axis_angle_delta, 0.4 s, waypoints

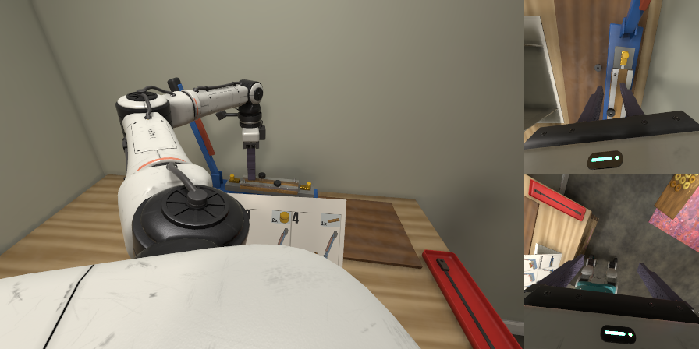R 435 -72 460, 0 0 -100, 0 -100 0, 128. L 171 745 155, 0 1 -100, 12 99 1, 40. Base. Head 80 32. Camera 86 88 562, 15 83 -53, 98 -18 0

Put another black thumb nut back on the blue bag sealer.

right position: 0.0 0.0 0.0; rotation: 0.31 -0.95 0.03 0.1
left position: -4.0 -3.3 -5.0; rotation: -0.01 -0.01 1.00 48.9
base: 0.0 0.0 0.0
